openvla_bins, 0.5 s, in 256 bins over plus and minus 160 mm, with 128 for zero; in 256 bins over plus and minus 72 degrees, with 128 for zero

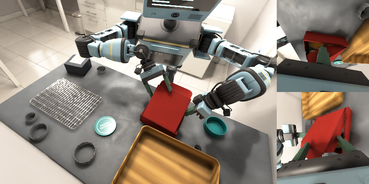R 106 0 677, 41 91 8, -77 30 56, 92. L 224 98 646, -47 46 75, -52 55 -66, 0. Base. Camera 628, 6 -66 -75

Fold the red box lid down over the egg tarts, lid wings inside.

125 128 146 105 115 135 213 135 137 133 124 126 130 0 128 128 128
